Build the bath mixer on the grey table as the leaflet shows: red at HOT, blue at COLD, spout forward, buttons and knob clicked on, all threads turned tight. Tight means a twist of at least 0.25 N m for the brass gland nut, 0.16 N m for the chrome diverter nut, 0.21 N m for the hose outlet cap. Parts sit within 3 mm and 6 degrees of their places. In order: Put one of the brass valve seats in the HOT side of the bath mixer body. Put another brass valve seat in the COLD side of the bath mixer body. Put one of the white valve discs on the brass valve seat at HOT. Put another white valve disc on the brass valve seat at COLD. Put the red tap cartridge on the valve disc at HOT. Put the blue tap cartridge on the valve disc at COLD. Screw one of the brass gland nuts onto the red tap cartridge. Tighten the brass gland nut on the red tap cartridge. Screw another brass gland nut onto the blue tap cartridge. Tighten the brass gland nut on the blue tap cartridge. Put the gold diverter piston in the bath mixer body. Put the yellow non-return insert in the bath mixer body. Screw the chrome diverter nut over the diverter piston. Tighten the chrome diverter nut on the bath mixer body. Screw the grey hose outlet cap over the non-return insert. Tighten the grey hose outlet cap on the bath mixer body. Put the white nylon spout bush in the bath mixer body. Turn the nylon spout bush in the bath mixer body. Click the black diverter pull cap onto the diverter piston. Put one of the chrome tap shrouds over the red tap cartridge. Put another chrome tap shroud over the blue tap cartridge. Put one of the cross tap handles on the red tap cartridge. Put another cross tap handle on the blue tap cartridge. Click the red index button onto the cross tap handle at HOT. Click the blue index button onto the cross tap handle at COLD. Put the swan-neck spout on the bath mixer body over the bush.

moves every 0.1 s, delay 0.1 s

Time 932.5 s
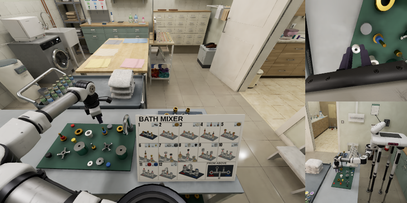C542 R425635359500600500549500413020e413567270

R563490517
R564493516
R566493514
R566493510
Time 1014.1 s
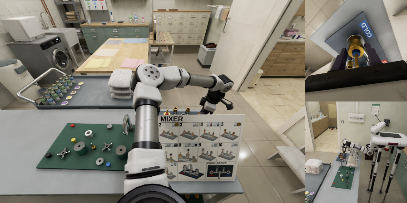C542 R568631365487599505463500407048e494551331

R500500501497465487500
R500500501498451491500
R501500500499443496500e495499499
R501500500500439499500e499498499
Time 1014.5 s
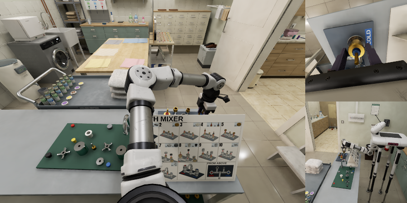C542 R568632365499600500515500401048e489552331

R500500500500438500500
R500500500500438500500e500500500
R500500500500438500500e499502501
R499500500500438501500e499503501
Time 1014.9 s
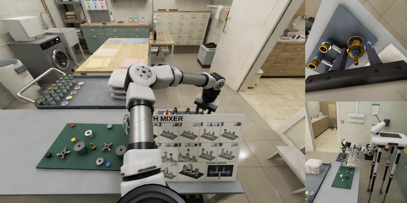C542 R568631365500600500585500447048e488551330

R500499500500437501500e500503501
R500500500500437500500
R500501500500438500500e500500500
R500500500500438500500e500500500
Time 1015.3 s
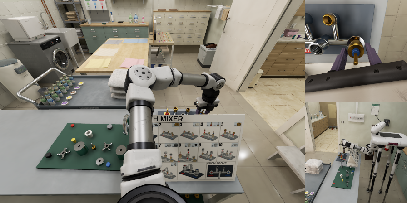C542 R568632365499600500595501532048e488552331

R500500500500438500500
R500500500500438500500
R500500500500441500500
R500500500500450500500
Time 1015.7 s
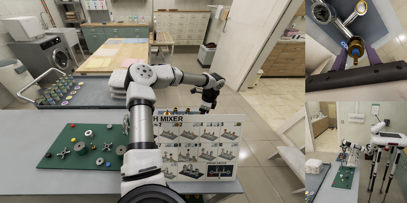C542 R568632365499600500537500593048e489550330

R500500500500464500500
R500500500499481500500
hold
R500500500
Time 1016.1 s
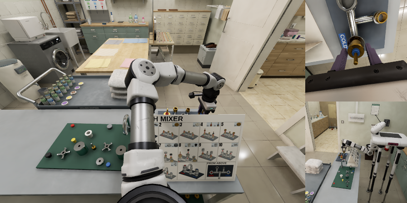C542 R568631365499600500495500600048e490546329

hold
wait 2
R500500500501500500486
hold
R500500500500500500500
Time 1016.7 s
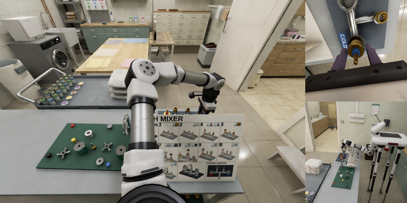C542 R568631365499600500495500600048e490546329

hold
hold
hold
R500500501500506500493
R500500500500519500504
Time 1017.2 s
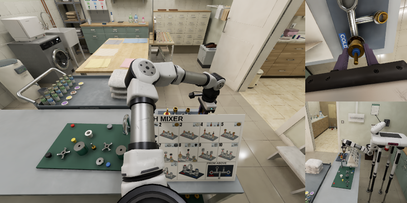C542 R568631365499600500495500600039e490546329

R500501500500535500500
R500501500500550500500
R500501500500558500500
R500501500500562500500
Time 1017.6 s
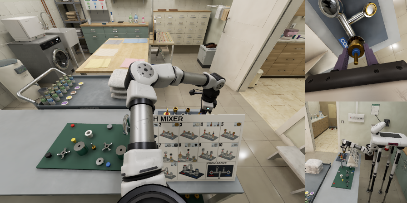C542 R568632365499600500538500593039e489549330

R500501500500563500500
R500501500500563500500
R499501500500563500500
R500501500500563500500
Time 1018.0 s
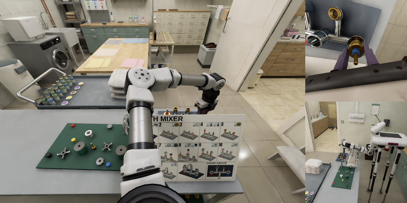C542 R568632365499600500595501531039e487554331

R500501500500562500500
R500501500500562500500
R499501500500563500500
R499501500500563500500
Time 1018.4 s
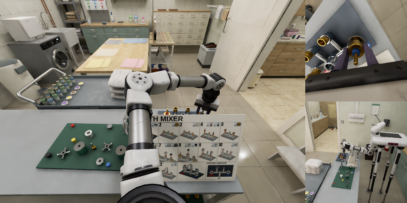C542 R568632365499600500585501447039e486559332

R499501500500563500500
R499501500500563500500
R499501500500563500500
R499501500500562500500
